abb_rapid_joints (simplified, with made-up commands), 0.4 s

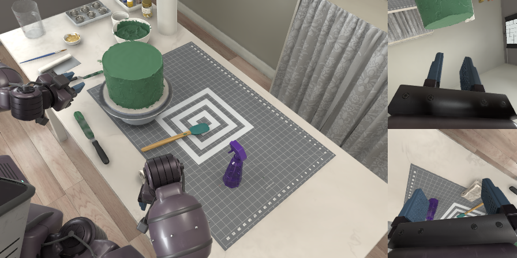R joints 135 147 -51 137 135 -114 32, 364 -423 264, 0 0 -100, 0 100 0, 94. L joints 161 45 -69 116 60 -98 61, 621 -89 390, 90 -20 -38, 37 82 43, 32. Torso joints 60. Camera -8 -538 1074, 62 9 -78, 20 -98 5
T_ROB_R: MoveAbsJ [135.1,146.8,-51.5,136.7,134.7,-114.2,31.9], v10, fine, tool0;
T_ROB_R: g_MoveTo 94.0;
T_ROB_L: MoveAbsJ [161.1,45.2,-69.1,115.8,60.2,-98.0,61.2], v10, fine, tool0;
T_ROB_L: g_MoveTo 32.1;
Set_torso [59.5];

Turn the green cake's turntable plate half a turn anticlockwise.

T_ROB_R: MoveAbsJ [135.3,146.8,-51.6,136.8,134.6,-114.3,32.0], v10, fine, tool0;
T_ROB_L: MoveAbsJ [157.4,49.5,-70.4,119.7,36.5,-96.5,38.9], v150, fine, tool0;
